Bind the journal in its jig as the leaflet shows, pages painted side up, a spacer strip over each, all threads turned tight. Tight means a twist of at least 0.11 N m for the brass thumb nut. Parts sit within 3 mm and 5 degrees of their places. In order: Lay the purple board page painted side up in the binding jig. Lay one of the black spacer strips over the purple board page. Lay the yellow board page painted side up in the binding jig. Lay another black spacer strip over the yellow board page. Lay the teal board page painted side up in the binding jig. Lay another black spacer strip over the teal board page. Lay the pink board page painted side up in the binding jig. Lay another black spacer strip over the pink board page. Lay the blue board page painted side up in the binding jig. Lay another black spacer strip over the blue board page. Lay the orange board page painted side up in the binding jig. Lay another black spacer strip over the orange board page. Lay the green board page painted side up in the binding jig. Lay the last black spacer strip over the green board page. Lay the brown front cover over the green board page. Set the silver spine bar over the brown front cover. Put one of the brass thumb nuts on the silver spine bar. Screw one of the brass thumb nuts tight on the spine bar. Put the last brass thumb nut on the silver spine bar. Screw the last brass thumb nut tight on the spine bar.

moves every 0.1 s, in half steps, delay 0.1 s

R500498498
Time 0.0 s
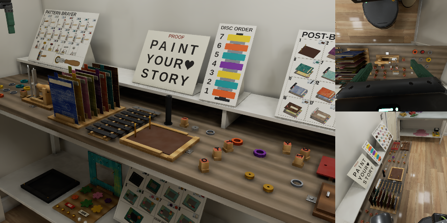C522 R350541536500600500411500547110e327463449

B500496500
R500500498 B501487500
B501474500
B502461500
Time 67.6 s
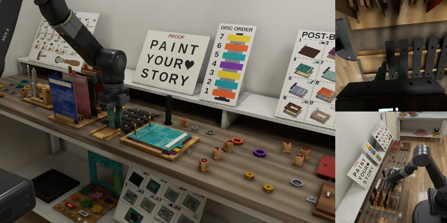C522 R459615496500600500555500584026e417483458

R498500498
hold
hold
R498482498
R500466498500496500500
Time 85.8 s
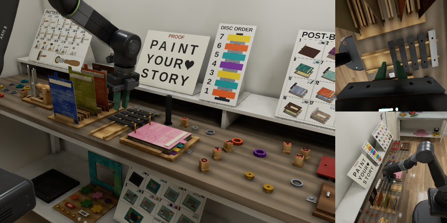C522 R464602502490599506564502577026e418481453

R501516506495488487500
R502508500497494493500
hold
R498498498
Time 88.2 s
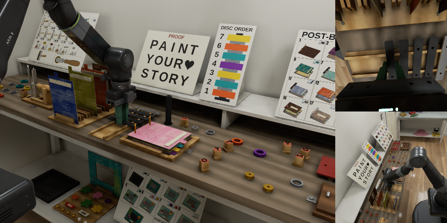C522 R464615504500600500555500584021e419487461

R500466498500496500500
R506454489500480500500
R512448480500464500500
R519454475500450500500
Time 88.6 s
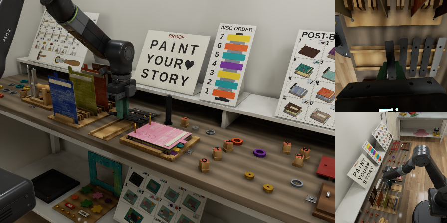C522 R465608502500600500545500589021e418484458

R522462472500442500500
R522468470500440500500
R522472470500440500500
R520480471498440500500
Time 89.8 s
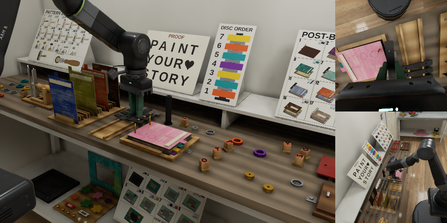C522 R479601486500600500424500565021e423480447

R506502491500480500500
R503500496500490498500
hold
hold
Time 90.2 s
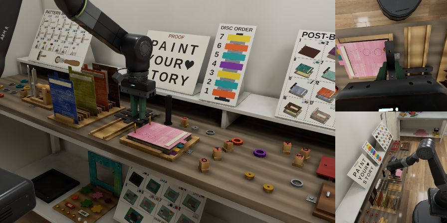C522 R481602484500600500416500555021e424480446

hold
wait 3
R508500491
R517502485
R517506487
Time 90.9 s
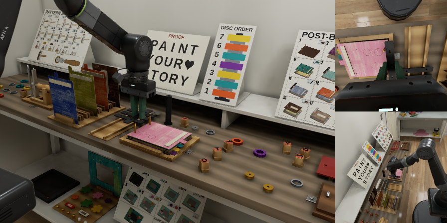C522 R482602484500600500416500555021e424480446

R510508490
R503508495
R500508498
hold
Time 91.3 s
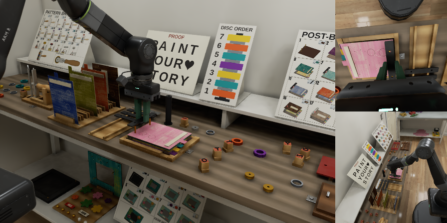C522 R485603482500600500416500555021e427481446

hold
hold
R498512498
R498528498
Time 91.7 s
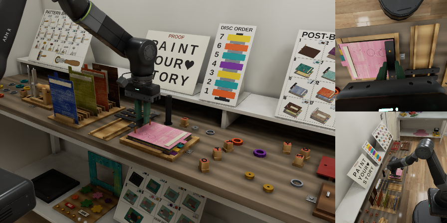C522 R485604482500600500416500555021e427482447

R498532500500500502500
R496524499500500502510
R498512500500500500506
hold
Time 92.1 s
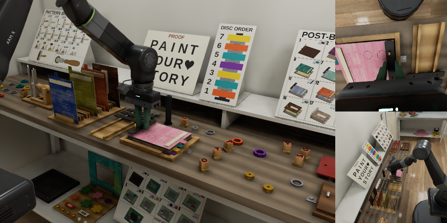C522 R485610482499600500416500555021e430484449

hold
hold
hold
hold
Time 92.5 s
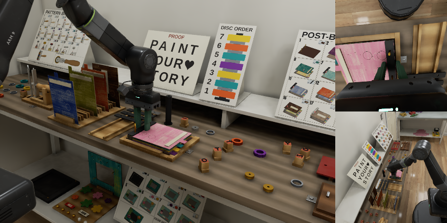C522 R485611482500600500416500555027e430485449

hold
R498484498
R496466499
R490440500499506504500
R478424500500512510500
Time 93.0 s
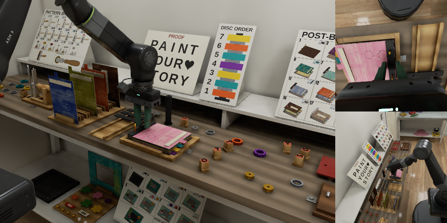C522 R485607482500600500416500555027e428483448

R459440502500526520500
R440464504499540533500
R431476506498544538500
R431474506500544539500
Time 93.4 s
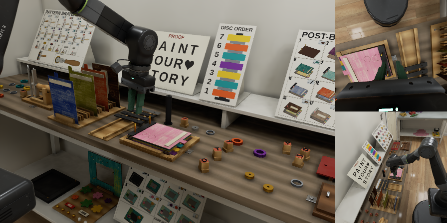C522 R476595482485599501429488570027e424479443

R431474506500546539500
R431474506500546539500
R431474506500546539500
R433474507498546538500
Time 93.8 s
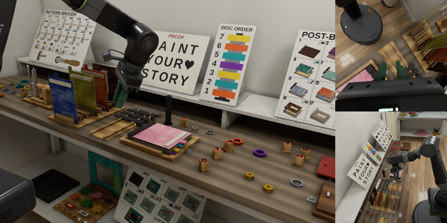C522 R462590484459591511463473589027e424477440

R437474510498546538500
R441478510500544539500
R445484511500544539500
R449492510500546539500
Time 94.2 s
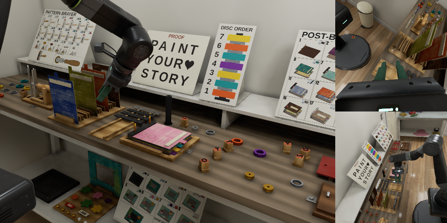C522 R448584486442576528504468595027e423475436

R457498512500546539500
R463504511500546539500
R467508514501546537500
R471510512501546537500
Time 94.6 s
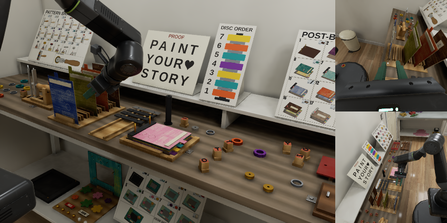C522 R438584489435558549544476586027e425475434

R473510511499540535500
R478510508498534528500
R485506505500524518500
R489502502502514511500
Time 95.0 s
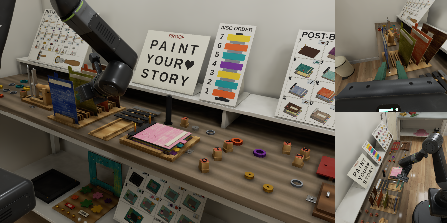C522 R433586492441543568573491568027e429477433

R494500501501506506500
hold
hold
R498500498
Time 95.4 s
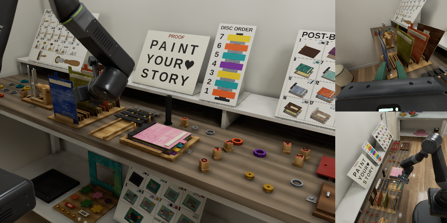C522 R432586492443539573577495563027e430477433

hold
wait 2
R493502505502492500493
R486504509505482505500
R476510516508470510500
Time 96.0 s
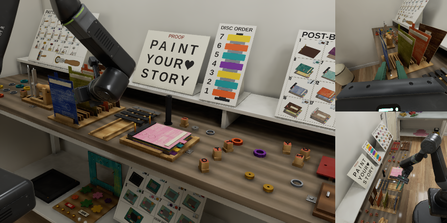C522 R431587493440538570575495566027e431478434

R470512518512462513500
R463514523510468510500
R461512523507478507500
R468508518
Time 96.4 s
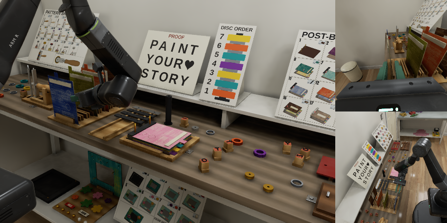C522 R424590498422528556557495582020e437486444

R479506512
R489502506502500500500
R496500501500500500480
R498498498500500500500
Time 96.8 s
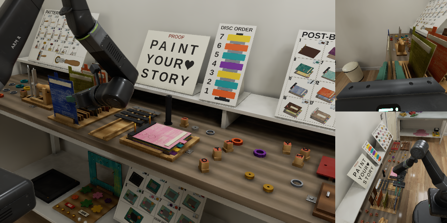C522 R421591500420526554555495584010e437489449

R498498498
hold
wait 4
R510490492
R524480482
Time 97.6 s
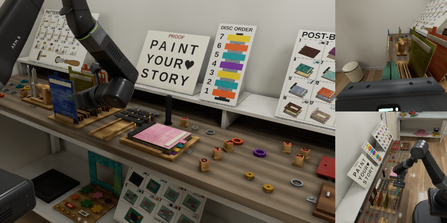C522 R421591500420526554555495584001e436488449

R548470467499502504500
R568464455498504508500
R585462444498506510500
R592462441497510514500
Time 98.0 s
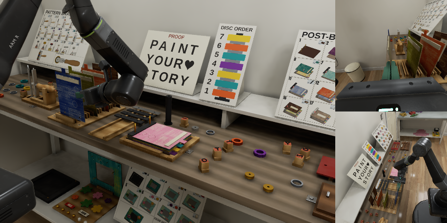C522 R431585493420524555556497583001e439487442

R590466441496516522500
R583472444494522531500
R569482453494528542500
R553492462493532545500
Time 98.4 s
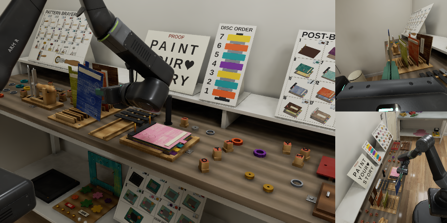C522 R451578481424514564565510575001e449489430

R543498468490532547500
R538502473490532549500
R538504473490534549500
R538506473490534549500
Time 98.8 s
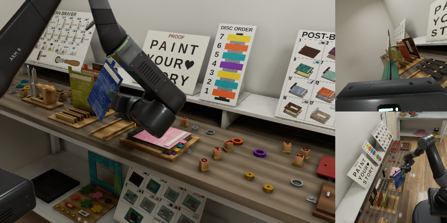C522 R462577473441494580572540556001e458495420

R539504471490534547500
R539506471490534547500
R539508471490534549500
R541510472490534549500
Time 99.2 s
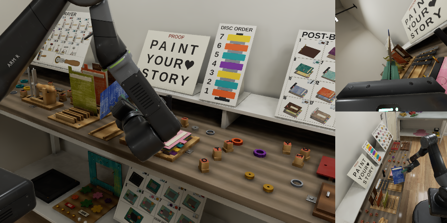C522 R472579467468484593563570534001e463498410

R541510470490534547500
R541510470490534547500
R541514470490532547500
R544522474490532547500
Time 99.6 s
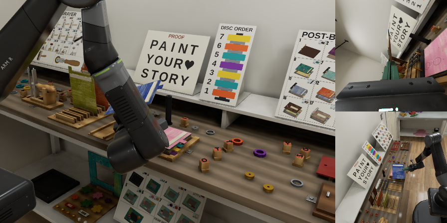C522 R481582460500485599539591514001e463497401

R549542488491530543500
R550558504492526537500
R544562515492520527500
R533556519494512517500
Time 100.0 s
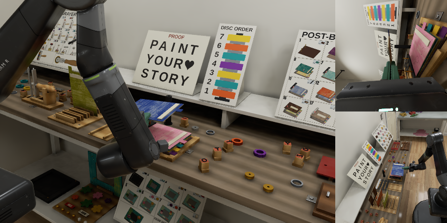C522 R492590458525495597508600503001e465499398

R516542511498506508500
R503528505500502502500
R500514500
R498502500
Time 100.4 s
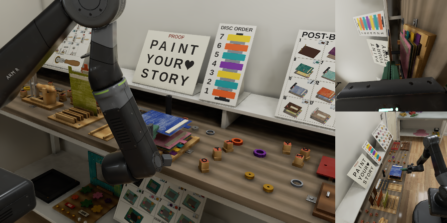C522 R497600460531500595500600500001e470506400

hold
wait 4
R498504500
R498510500
R498512500
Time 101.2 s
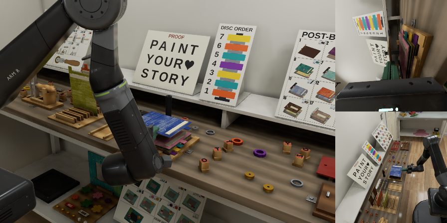C522 R497601460531500595500600500001e471507400

R498508502
R498506500
hold
hold
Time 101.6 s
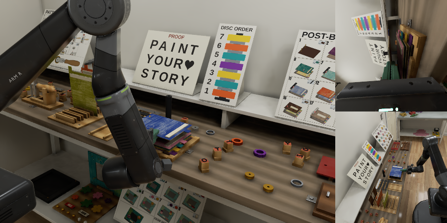C522 R497603460531500595500600500001e472509400

R498506500496500501500
R498514500491500502500
R498514500489500502500
R498516500489502502510
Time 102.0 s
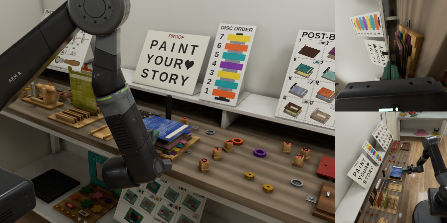C522 R497605460531502595499600498001e472509400

R498514500492502500506
hold
hold
hold
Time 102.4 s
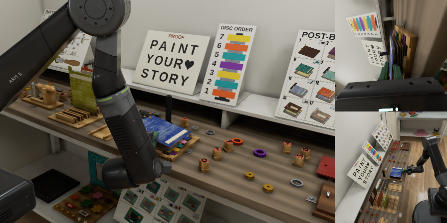C522 R497607460531505595498600496011e473510400

hold
hold
hold
R493498486
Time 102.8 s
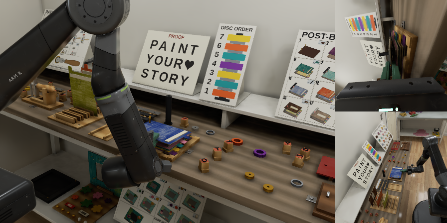C522 R497607460532507595498600494006e472509400

R486494469498498500520
R480482457497494495500
R476466458496488489500
R468440475490474478500
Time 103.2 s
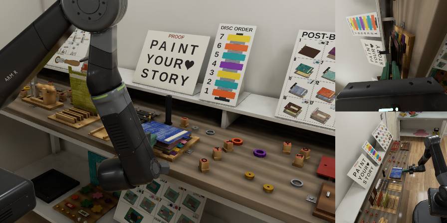C522 R495605454530507595500600492006e470507395

R464420497484462468500
R463430521481456461500
R464452537481452461500
R465474552481452461500
